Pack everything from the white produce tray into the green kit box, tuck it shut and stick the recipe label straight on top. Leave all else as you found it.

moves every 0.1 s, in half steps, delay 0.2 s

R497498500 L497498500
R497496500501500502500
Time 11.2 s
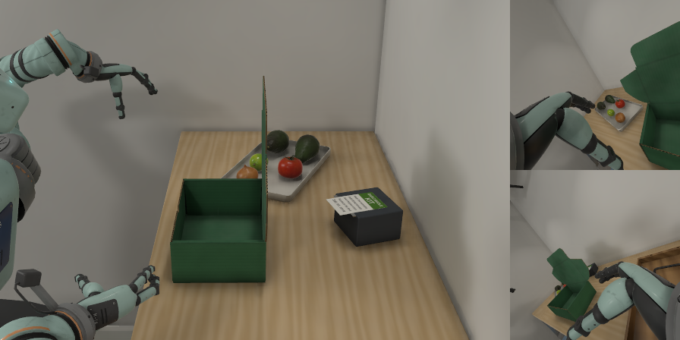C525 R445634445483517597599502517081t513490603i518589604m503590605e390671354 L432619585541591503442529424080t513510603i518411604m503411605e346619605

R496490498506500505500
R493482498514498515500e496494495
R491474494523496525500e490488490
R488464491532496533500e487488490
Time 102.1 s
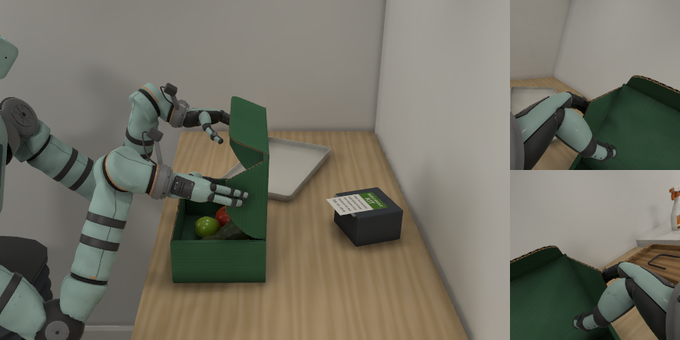C525 R483639520562541567572504431066t513503604i518585606m504578605e409682477 L483639590562541433428496431063t513496604i518417605m503423605e407689612

R517488442485454506500t500498500i500500499m500497500 L516486555516546505500t500503500i500502499m500503500e515454546
R520488463486452498500i500495499 L519486536514546495500m500502500e515462526
R522488476487454490500t500498500 L522488519512546489500e519468508
R522488486490454483500i500495498 L522490509511544484500i500504500e522470499
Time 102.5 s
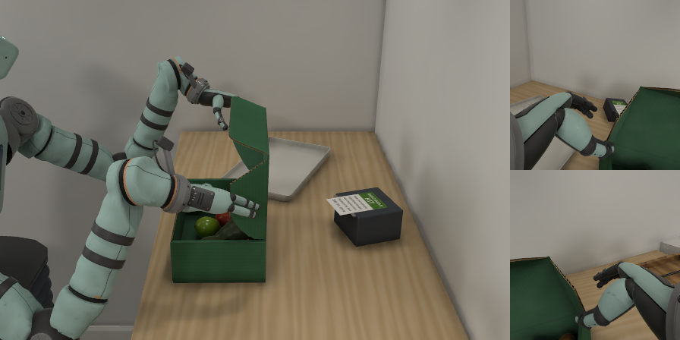C525 R486638507533554577590505458059t513507605i518582606m504575605e411674461 L486638604533554423409496458057t513493605i518421606m503425606e411678626

R521490494490456480500t500507500i500503500m500497500 L520488503511544482500t500496500i500503501m500502500e524468492
R520488500490456480500t500499500i500505500m499500500 L520488497512544479500t500501500i500501500m500500499
R521486504492456479500i500498500m500501500 L520488493511542477500i500501500m500499500
R520488507492458476500i500495499 L518488491509542476500i500502500m500499500
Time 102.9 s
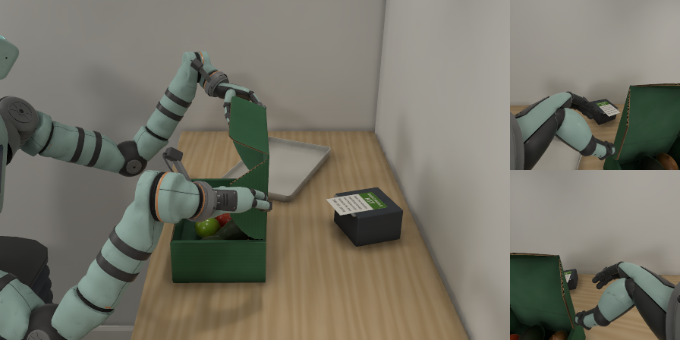C525 R491637505512558580599491492054t513508605i518578606m504572605e413669457 L491636606512558419401509492054t513493605i518425606m503427605e415671628

R518490511492458476500 L519488488509542476500
R518490511492458476500 L519488486508542477500i500501500
R517488510492462476500 L516488485506538478500
R513488510494468479500 L513488488504532479500
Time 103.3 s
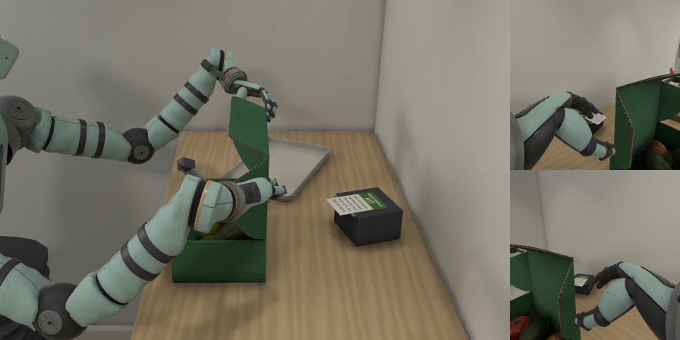C525 R495635507495563578593475526056t513505605i518574605m504574605e418661460 L495635604496563422407526526056t512495605i518427606m503426605e421661625

R507492510496478485500 L507490490505522484500
R504494505497486490500 L501492492504514489500
R498494501498492494500 L499494496
hold
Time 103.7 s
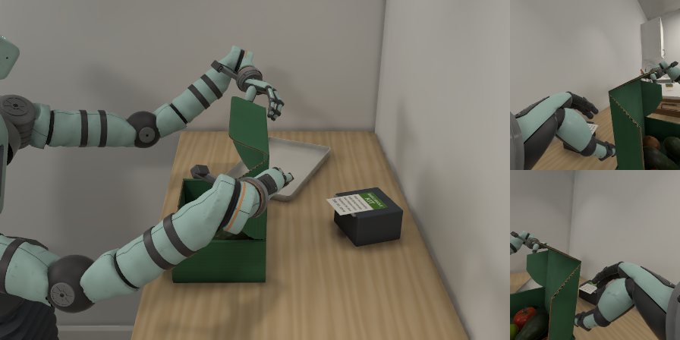C525 R498634509487566574581464546056t513505605i518574605m504574605e422651465 L498634602488566426419537546056t512495605i518427606m503426605e426649623

hold
L496496498500500500500
hold
hold
R495498496
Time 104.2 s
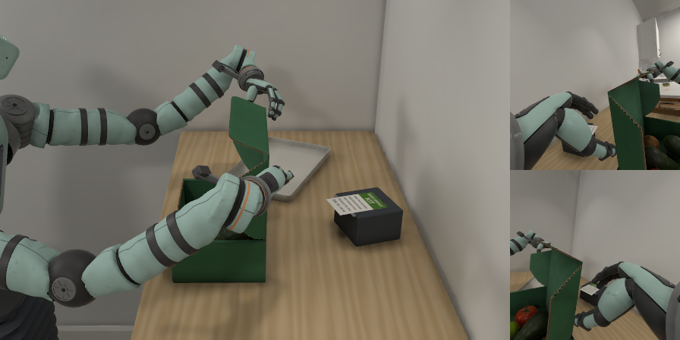C525 R498633509487567573579463548056t513505605i518574605m504574605e423649466 L499633602487567427421537548056t512495605i518427606m503426605e426647623

hold
hold
R497496510 L493498488
R496496525 L493498473
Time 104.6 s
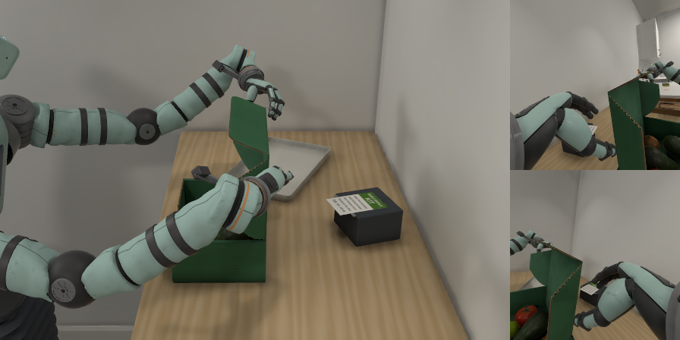C525 R498633509487567573580463548056t513505605i518574605m504574605e423649465 L499633602487567427420537548056t512495605i518427606m503426605e426647623

R495498546 L493498450e506522468
R492498566 L490498433500498500500e506530458
R485498566 L483498433
R475500556502502499500 L473500443
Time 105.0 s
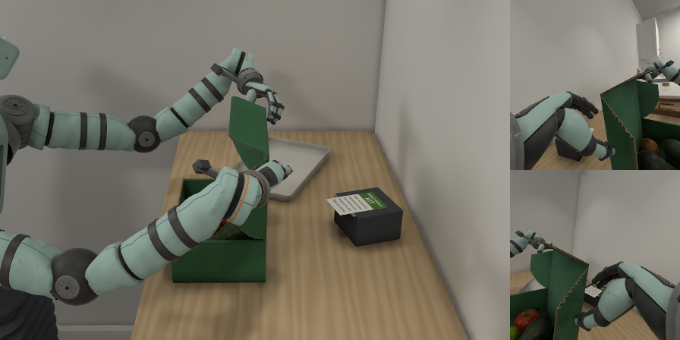C525 R498633516487567573580463548056t513505605i518574605m504574605e423650468 L498634594488567427420537548056t512495605i518427606m503426605e427651619

R461504534e491542514 L462504466498500501500t501499500
R451508511t501502500 L450508487
R447512502 L446512498
R446516498 L447516499
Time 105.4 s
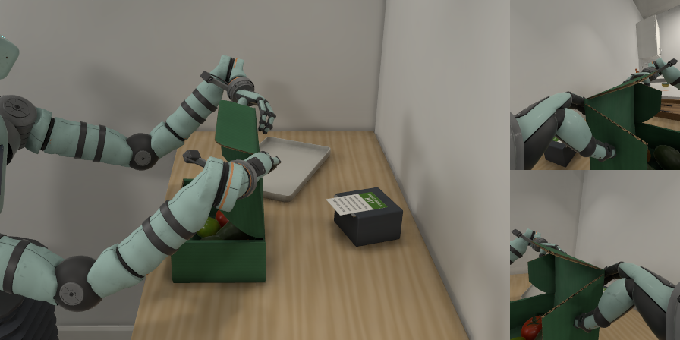C525 R492634527488567573580463547057t511504604i518574605m504574605e422656473 L492635584488567427420537547057t511496605i518427606m503426605e425660614

R449522498501498502500 L449522498t502494500i500505500m500502500
R452526499 L453526497t501494500i500506500m500503500e476542501
R457530499t502501500 L457530499e476540498
R460534500 L459534498t501495500i500506500m500503500e473540500
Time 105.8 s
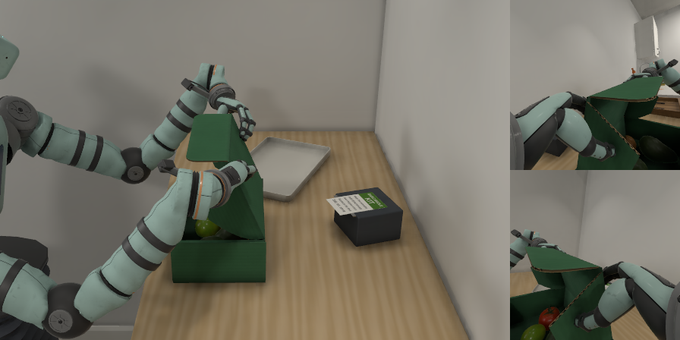C525 R481639527488567574580463547057t512505604i518574605m504574605e417668469 L481640584489567427420537546055t512494605i518425605m503427605e419671618

R463538500t503502500 L463538497t501495500i499506500e473540500
R467538499 L469540498t502497500e473538497
R476532498 L477536499t502499500i499503500m500502500e478530497
R484522499 L484526499t502500500i500501500e485518496
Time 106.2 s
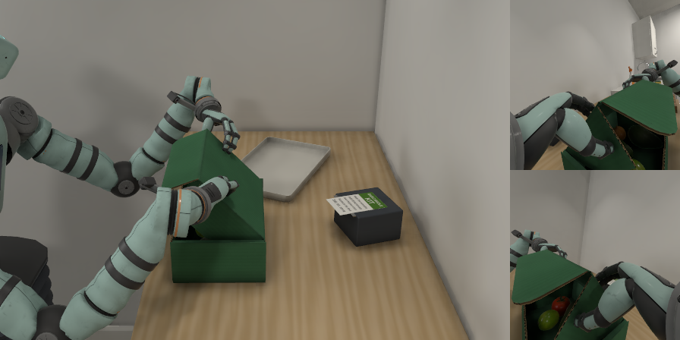C525 R473648527488566574580463547057t512504604i518574605m504574605e411678468 L473648584489567426420537546050t511491604i518429605m504428605e413681618

R493510500 L492514499t502501500i500499500
Lm499502500
R497498500
Rt502503501 Lt502500500i500499500
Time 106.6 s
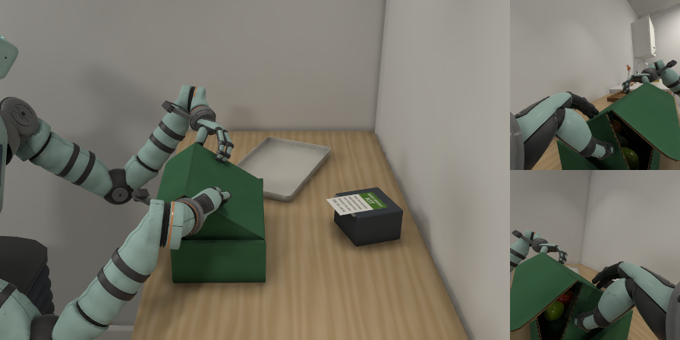C525 R470652526487566574580463547057t513504604i518574605m504574605e407683467 L470652584488567426420538547051t511492604i518430605m504427605e409686617

Rt502500501i500502500m500502500 L499498498t502501500i500499500m499502500
Rt502493501i500508500m500508500 L498494507t502505501i500495501m499498501
R497496500t503487499i500513500m500513500 L497486520t502512501i500488501m500490501
R494494499t502484497i500512500m500513500 L496472538500498503500t502514500i500484499m500486500
R492492496t501487496i500507499 L491456542500496507500t501512498m500487499
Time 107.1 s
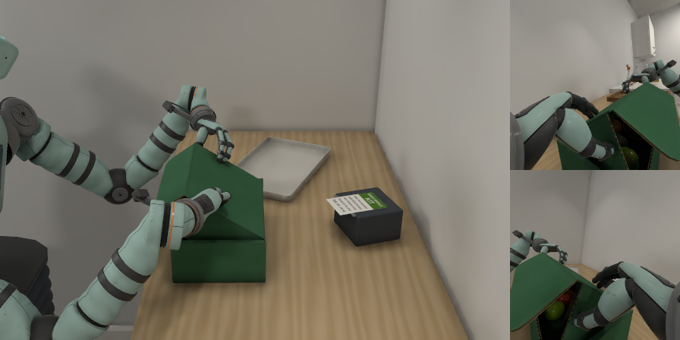C525 R470652526487566574580463548062t513502605i518577605m504577605e407683467 L470652585488567426420537547055t511495604i518427606m503426605e409685618

R491492494 L475440503501488522500e509470536
R490492493t498499500m500501500 L461432457499478536500i500498499m500497499e510470527
R489490488t498503502 L452430431497474540500e510464530
R489488488 L445434426498474541500e512454533
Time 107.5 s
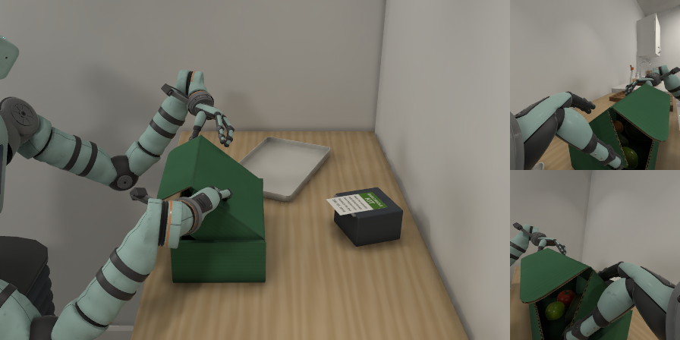C525 R470651526487567574580463547081t515486602i518589604m504590605e407683466 L468644590486566426415530543080t513509604i518412605m503411605e410680627

R487486490 L438448427498474541500e512450533
R487486490 L435464426497476540500e511448532
R488488491m500499500 L434486425497476540500e508454524
R490490493 L437502422497476540500e510460513
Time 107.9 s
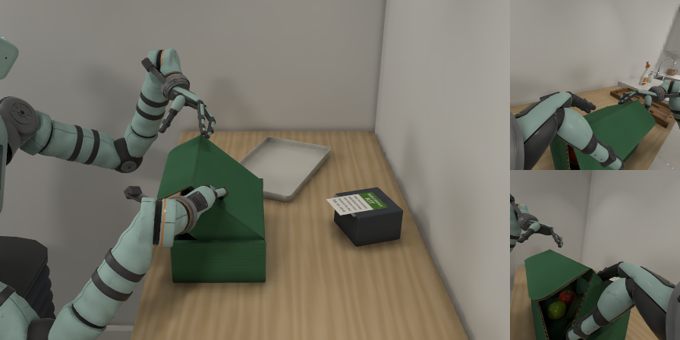C525 R467649524487566574580463547081t513489603i518589604m504591605e407682464 L456631575481560422403501524080t513511603i517414605m503410605e412670635

R492492493m500498500 L445512429497478537500e512466503
R494494495 L455514439497482530500e515472496
R495494496 L468510457500488520500e514482495
Rm499498500 L479506476500494513500e508490494
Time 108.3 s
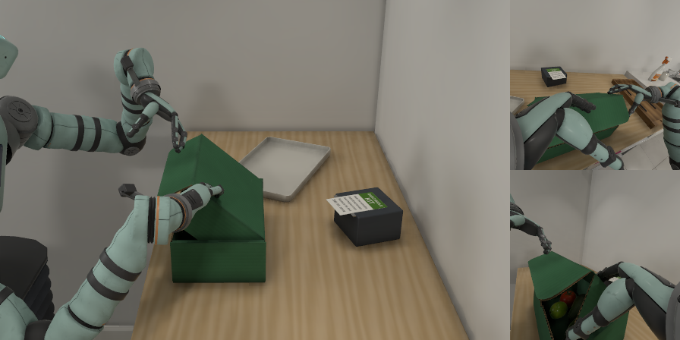C525 R466648522487566574580463547081t513489603i518589604m504591605e406682463 L443631558480553418404473506080t513511603i517415605m503410605e414660639

L489500488
R496496501498500501500
Rm500498500
hold
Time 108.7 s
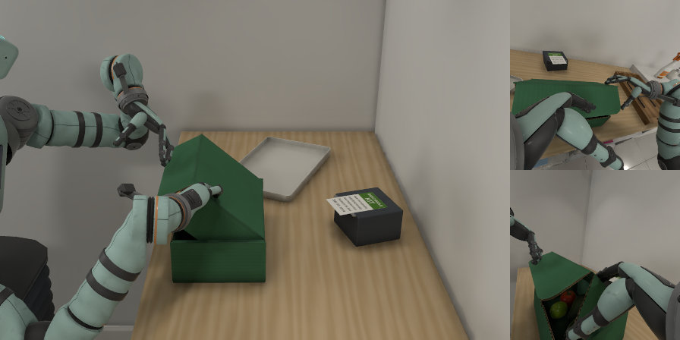C525 R465647522487566574580463547081t513489603i518589604m503590605e406682462 L438633552479550416407463501080t513511603i517415605m503410605e416657638

hold
R498498497 L500504500
R498498497502498499500m501498501 L506512501
L508518501499500498500
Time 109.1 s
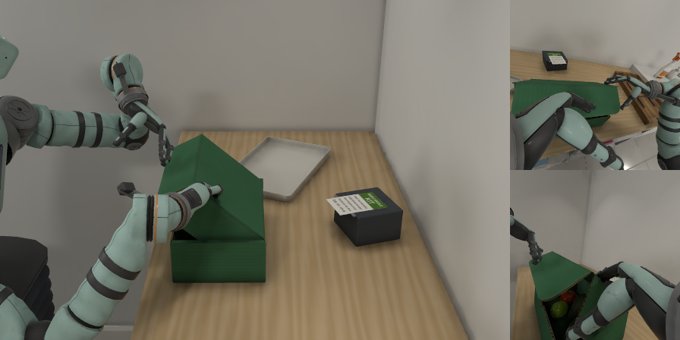C525 R465647522487567573580464548081t513489603i518589604m503590605e407681462 L438633552479550416407463501080t513511603i517415605m503410605e416657638

L510522500499498498500
R494498499m500497501 L506522498496494501500
L503522498493490500500
R494500499 L503524498491486502500m500500501e484546489
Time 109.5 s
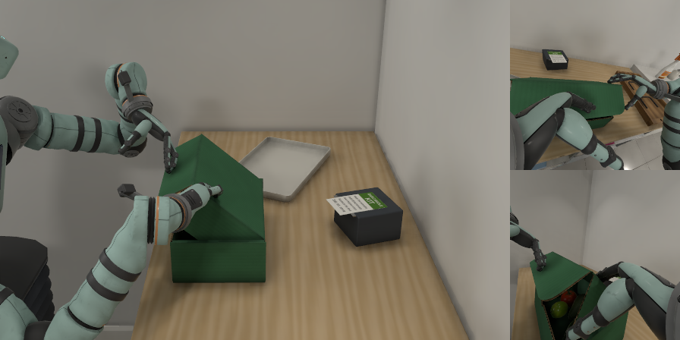C525 R465647522487566574580463548081t513489603i518589604m504590605e407682462 L441638552480550415407463500080t513511603i517415605m504411605e414662638

R493502500 L505526496491484502500
R493504500m500499500 L506530495491484502500m499499500
R492506499 L509532496488484501500
R490508500m500500499e493510508 L511530494488484501500
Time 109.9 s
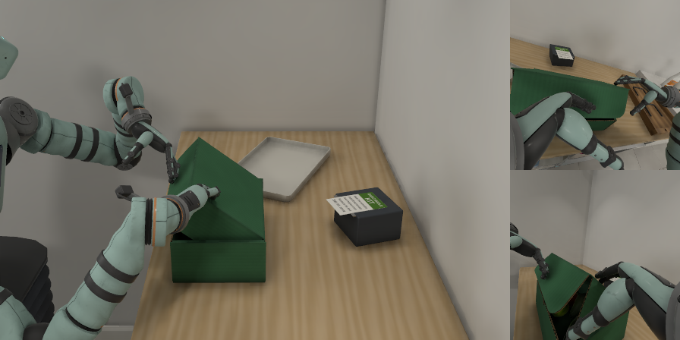C525 R464648522487566574580463548081t513489603i518589604m504588606e406682462 L442643552489543411408462493080t513511603i517415605m504412606e411670636

R490506500m500501499 L512528493491484502500m499497499
R490506500 L511526494493486500500
R492510499 L508524497494488499500m499496499e477538479
R489512498m500499501 L500522500e478534484
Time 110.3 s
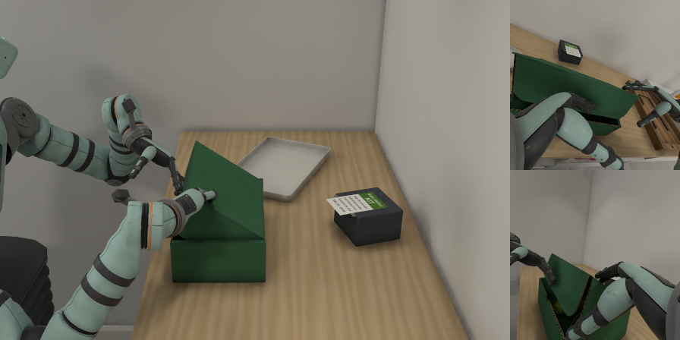C525 R463650522487566574580463548081t513489603i518589604m503590605e404684462 L445650550499536407409460485080t513511603i517415605m504412606e406680633

R487514500 L494520499m499495499
R487516500 L493512500
R487518500m500497501 L493504500
R487520502m499496501 L493498500
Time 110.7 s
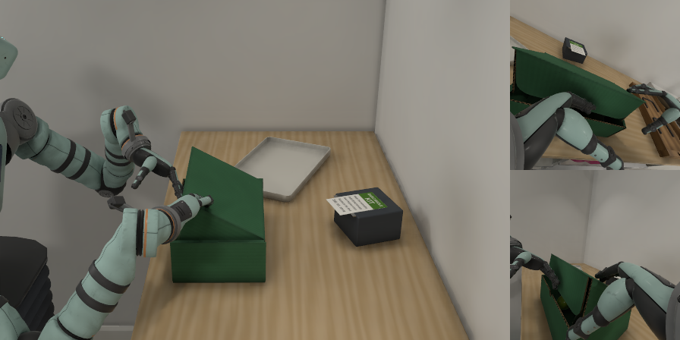C525 R461653521487566574580463548081t513489603i518589604m504592605e402687462 L446655550503535406410460482080t513511603i517415605m503411605e401687630

R487522502m499495501 L492496499m501497499
R488524501m499494501 L490492500m502497499
R488524501 L487488502
R490522500m499493501e486514511 L486476505m503498500
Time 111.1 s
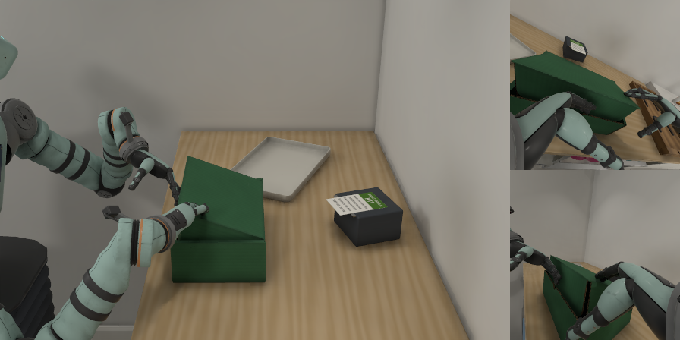C525 R458658521487566574580462548081t513489603i518589604m504593605e398691462 L444656550503535406410460482080t513511603i517415605m502410605e400688631

R491522502m499492502 L486464508
R493520500 L493460510504502495500
R493520500 L502460513508502491500m500501500
R493518500 L513460518513502488500m499502500e524464512
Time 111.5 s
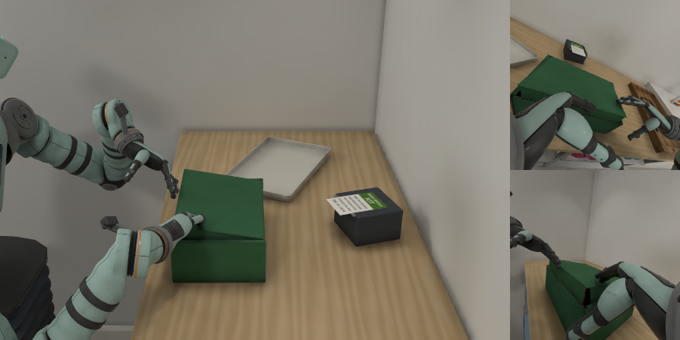C525 R457663522487566574580463548081t513489603i518589604m503590605e394694464 L442651552504535406410461482080t513511603i517414605m504408605e402683633

R494516499 L522460523515504484500m499502500e522466509
R496516498 L529462526515504484500e519468508
R497512500 L532464526515502486500m500501500e516470505
R497508500 L531466525513502488500
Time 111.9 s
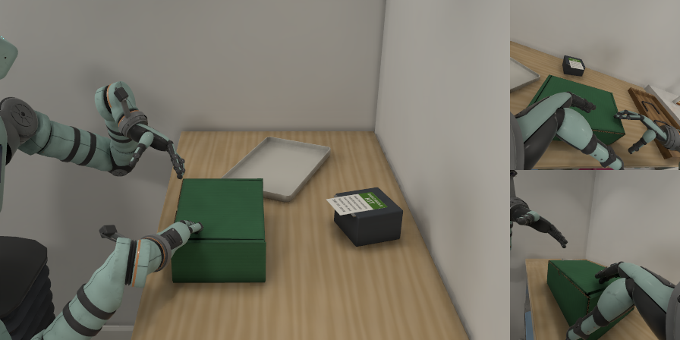C525 R456668521487566574579463548081t513489603i518589604m504588606e392697464 L446643556505544410406472481080t513511603i517414605m504409605e407675637

R497506500m499497500 L527470523512502486500
R497506500m499497500 L519478516509502488500
R498506501 L513486510505500494500
L506492505
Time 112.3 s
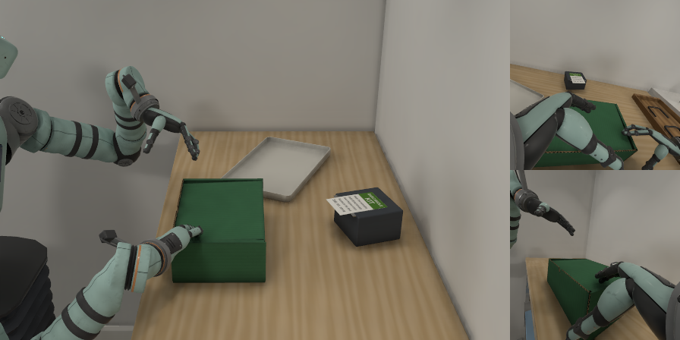C525 R456669521487566574579462548081t513489603i518589604m504589605e390698465 L453637562508552415403483480080t513511603i517414605m504410605e410668638

Rm497496501
hold
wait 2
Rm496495501
L500500500
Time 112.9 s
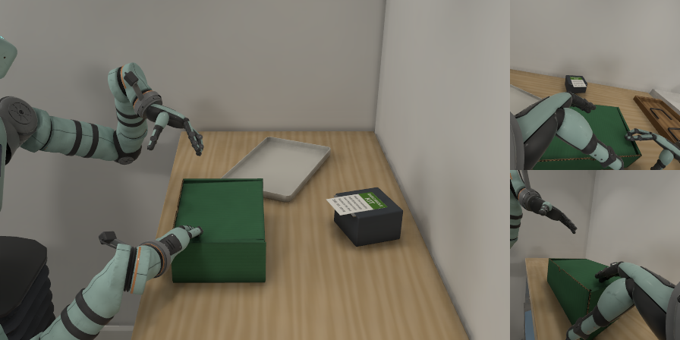C525 R456670521487566574579462548081t513489603i518589604m505590605e390698465 L454636563509553416403485480080t513511603i517414605m504410605e411667639

hold
Rm496495501 L500498500
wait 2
R499492498m495495501 L504496499506498498500t500497501i500501500m500504500
R500478493 L512496499512496496500t500492501i500507500m500509500
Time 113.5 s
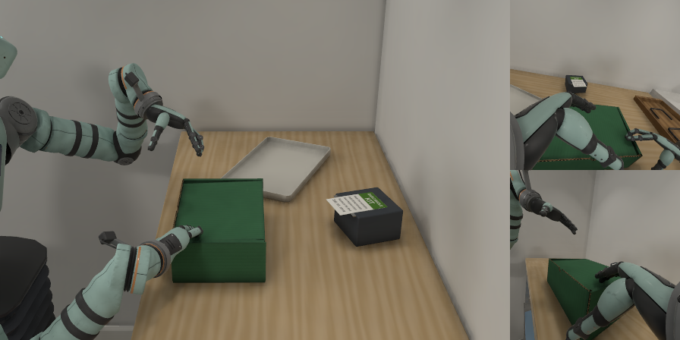C525 R456670521487566574579461548081t513489603i518589604m504590605e390698465 L454636563509553416403485480080t513511603i517414605m504410605e411668638

R502452479498500501500m497496501 L525496497522494493500t500489501i500509500m500513500
R501432462m501501500e535462464 L535494497533492491500t499488500i500507499m500513500e531458485
R501430434498500501500m503504500e530456450 L546494495542490489500t499488500i500508499m500513500e535452477
R503438410m503504499e522452436 L555498494546488488500t500488500i500510500m500512501e537450470
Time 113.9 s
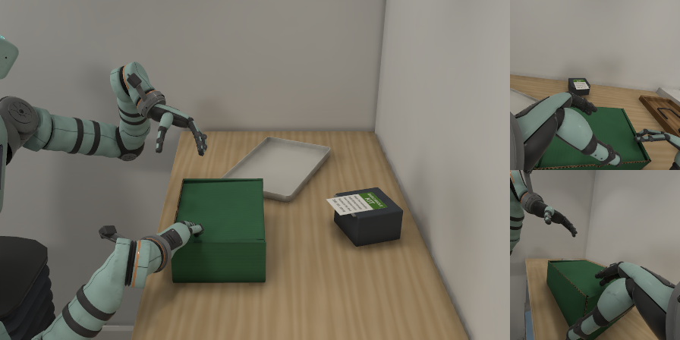C525 R456665519487566574579463548081t513489603i518589604m500585606e393695462 L458636563513561421403490476070t513503605i517422606m504419605e413663638

R505448409e513456438 L560500493549488486500t500493500i500507500m500507500e534458462
R504458422498500501500e509462451 L565504494550488483500t500494500i500502500m500501500
R504470445 L571508495548486481500t500499500i500502500m500502500
R502482469 L578514494548486481500t500496500i500504500m500503500
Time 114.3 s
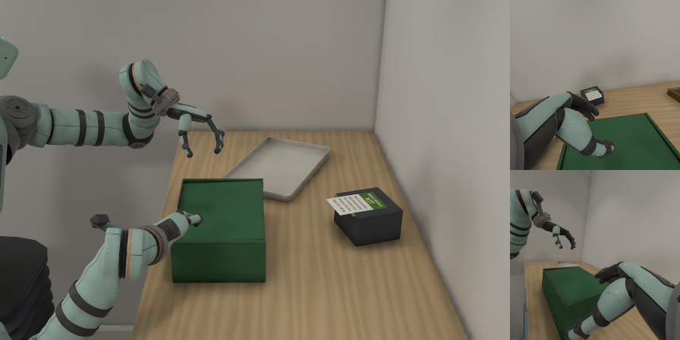C525 R457652502486567573580463548081t513489603i518589604m503589605e397685449 L471637563525582448405508468045t513490605i517432606m504433605e421652632

R499490488 L585522494548488481500t500498500i500502500m500501500
L594530495547488480500t500491499i500506499m500503499
L601540495542488479500t500499500i500501500m500501500
L604546495536490478500t500495500i500504500m500503500e515486456
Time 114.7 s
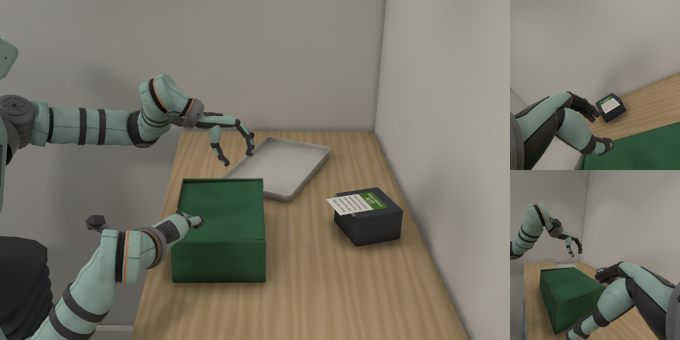C525 R458648494486567573580464548081t513489603i518589604m503590605e398681443 L489641563539591483411532467039t513487605i517435606m504435605e427648621

R497498500 L605552497531494477500t500502500i500499500m500500501e512486456
L602554499522496479500e510492450
L588552502514498482500m500499500e508496447
L571546502509500486500
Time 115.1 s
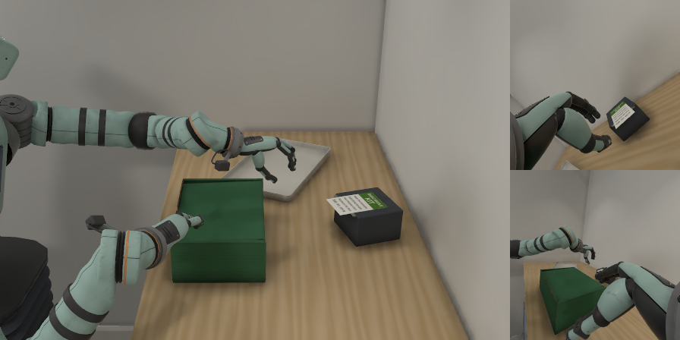C525 R458648494486568572580464548081t513489603i518589604m503590605e398681443 L513651563551585513420553472032t513482604i517438605m504437605e430645611

L550532500504502489500
L527520500
L510508500499502496500
L501502502
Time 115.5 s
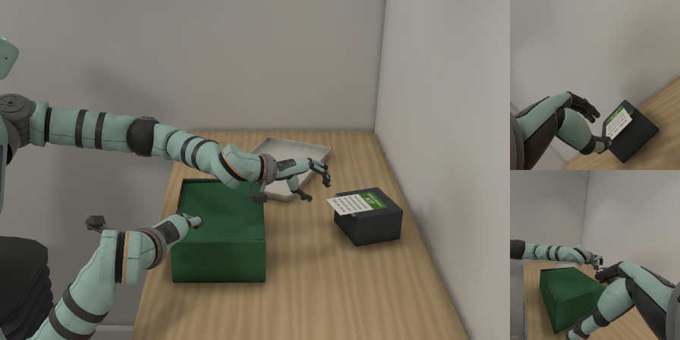C525 R458648494486568572580464548081t513489603i518589604m503590605e398681443 L530661563559578521426562476035t513485604i517437605m504436605e431645600

hold
hold
hold
hold
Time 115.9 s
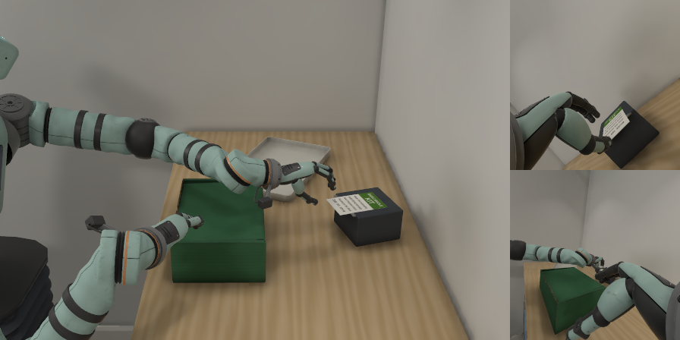C525 R458648494486567572580464548081t513489603i518589604m503590605e398681443 L532662563561577520427564477035t513485604i517437605m504436605e431645599

R498496504
R499496506 L494496502
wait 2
R498498501
hold
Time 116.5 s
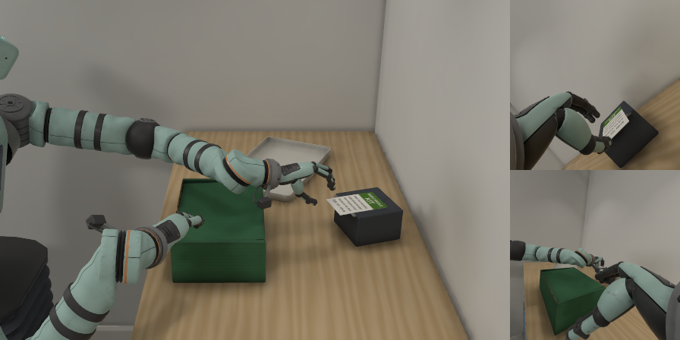C525 R458648494486567572580464548081t513489603i518589604m503590605e398681443 L532663563561577520427564477035t513485604i517437605m504436605e431645599

L500500503
L505504506
L510510507
L514514505
L515514506
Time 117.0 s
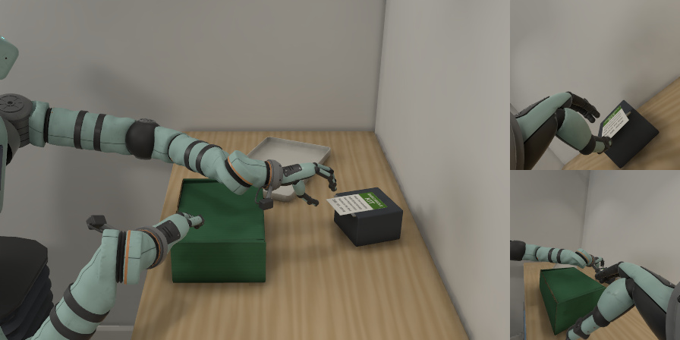C525 R458648494486567572580464548081t513489603i518589604m503590605e398681444 L533664563561577520427564477035t513485604i517437605m504436605e431645599

L514514509
L516516508
L516514508
L512512506498502501500
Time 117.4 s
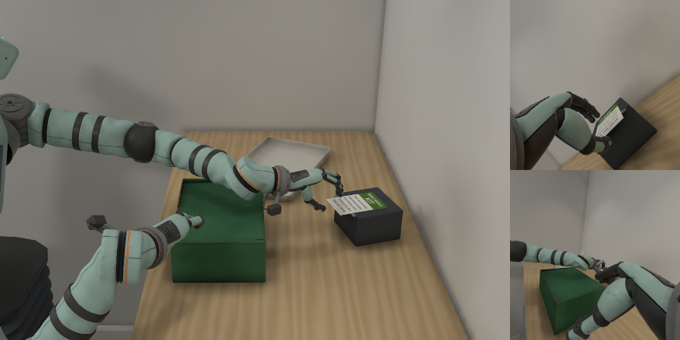C525 R458648494486567572580464548081t513489603i518589604m503590605e398681444 L537668565560577520427564477035t513485604i517437605m504436605e431645594

L508510507
L503506508
hold
L495496504
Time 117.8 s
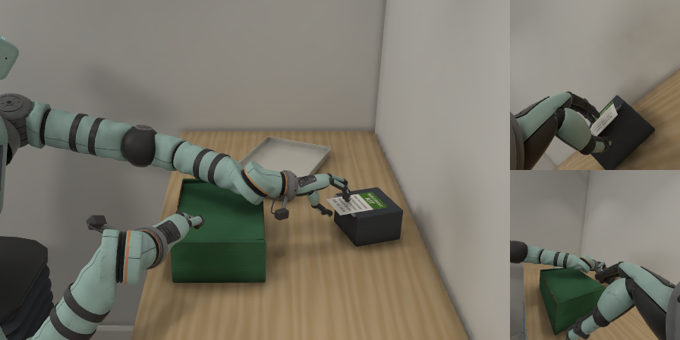C525 R458648494486567572580464548081t513489603i518589604m503590605e398681444 L541671566560578519426563477035t513485604i517437605m504436605e431645588

hold
hold
Lt500495500i500504500m500505500
hold
Li500504500m500505500
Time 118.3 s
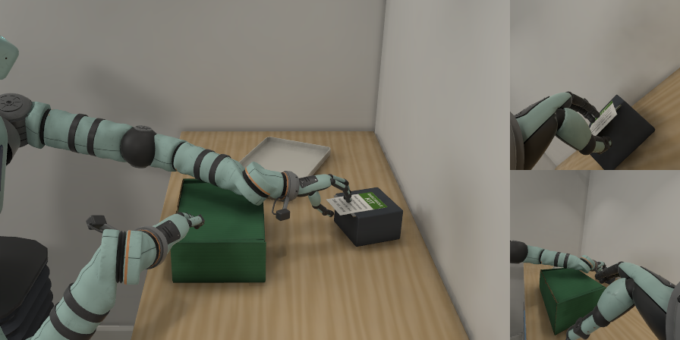C525 R458648494486567572580464548081t513489603i518589604m503590605e398681444 L541672566560578519426563477035t513485604i517437605m504436605e431645587

Lt500497500i500504500m500505500
Lt500497500i500504500m500505500
Lt500497500i500504500m500505500
Lt500497500i500504500m500505500
